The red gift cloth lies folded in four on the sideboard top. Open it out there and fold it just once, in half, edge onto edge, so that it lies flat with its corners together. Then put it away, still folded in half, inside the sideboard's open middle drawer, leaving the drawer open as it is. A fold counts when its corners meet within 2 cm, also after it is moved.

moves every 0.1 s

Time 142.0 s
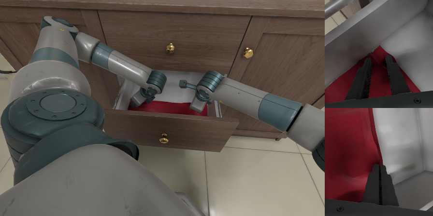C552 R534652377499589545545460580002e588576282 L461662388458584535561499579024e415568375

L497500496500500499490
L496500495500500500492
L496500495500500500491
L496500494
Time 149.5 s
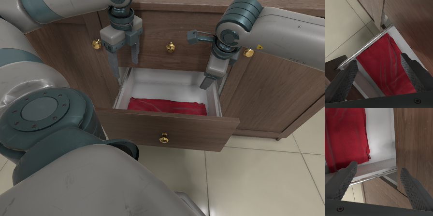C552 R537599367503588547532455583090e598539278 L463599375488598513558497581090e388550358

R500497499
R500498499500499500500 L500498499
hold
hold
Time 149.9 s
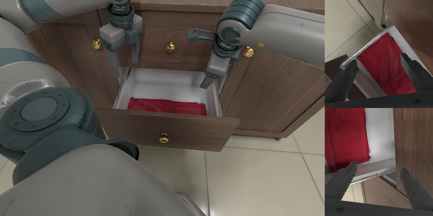C552 R537598367503588547532455583090e598538278 L463598375488599512558498581090e389550359

hold
R502513503500499499487
R504528507499498497474
R506547511499497496500
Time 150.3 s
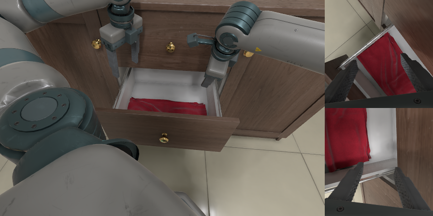C552 R537603368504589546530455584064e598540279 L463598375488599512558498581090e389550359

R507559514499496494487
R508570516499495493500
R509576518500495492487
R509578518500494492500
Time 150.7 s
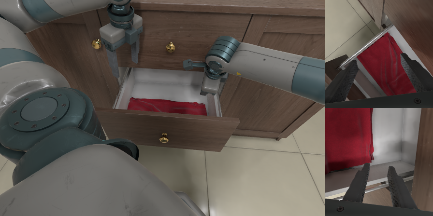C552 R540625374508589545522454586038e594551282 L463598375488599512558498581090e389550359

R509577518501495491486
R508572517502495492500
R507565515502495492496
R506555513503496492500
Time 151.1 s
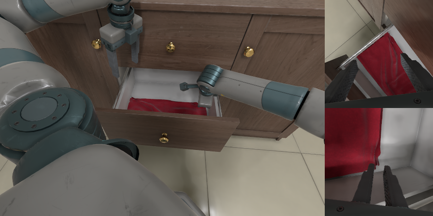C552 R543648379513587547513452587020e587565284 L463598375488599512558498581090e389550359

R505544510504497493500
R504532509504498495500
R504522509
R502514509
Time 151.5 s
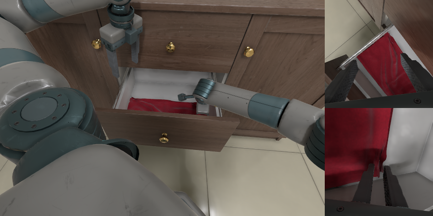C552 R544659383517585550509448585020e583573285 L463598375488599512558498581090e389550359

R502509508500500499495
R501505504
R501502501500500500495
R501502498
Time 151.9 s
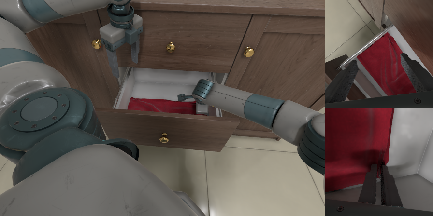C552 R544661384517585550508448585009e580575286 L463598375488599512558498581090e389550359

R500501497
R500502497
R500502496500500500491
R500503496
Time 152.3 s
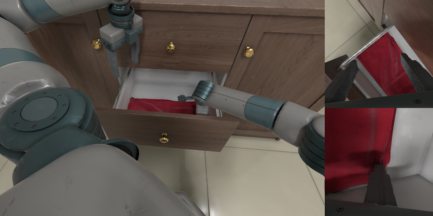C552 R544661383517585550509448585000e581575286 L463598375488599512558498581090e389550359

R500501496
R500501496
R500500496
R499492499
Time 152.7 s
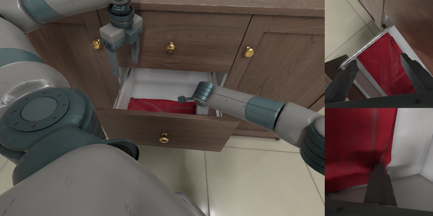C552 R544661383517585551508448585000e582575285 L463598375488599512558498581090e389550359

R499482501
R498473503
R498469503
R499477502
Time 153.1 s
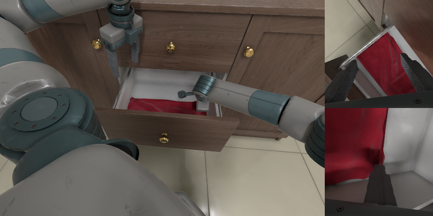C552 R544654384517585550509448585000e582571286 L463598375488599512558498581090e389550359

R499486501
R500494500
R500497500
hold
hold
